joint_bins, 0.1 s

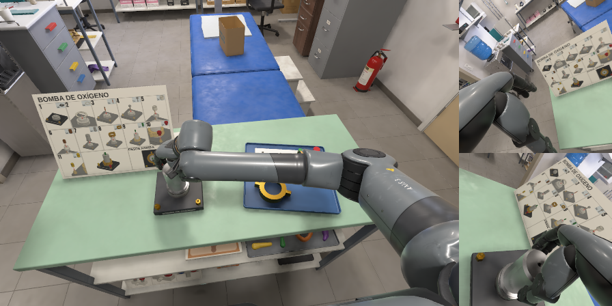R joints 53 29 -71 100 37 -55 38, 531 110 130, 0 2 -100, 67 74 2, 69, tips 17 4 124, 27 89 125, 6 89 125, -13 40 67. L joints -23 71 63 142 82 -103 44, 358 422 456, -1 0 -100, -95 -30 1, 96, tips 17 13 122, 29 -106 123, 6 -107 125, -18 -107 121. Torso joints 769. Base. Head -8 50. Camera 126 -10 679, 63 -9 -77, -14 -99 0

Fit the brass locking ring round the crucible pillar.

129 129 129 130 130 126 128 184 128 128 128 128 128 128 128 128 128 128 128 128 128 128 128 128 128 128 128 255 128 128 128 128 128 128 128 128 128 128 128 128 128 128 128 128 128 128
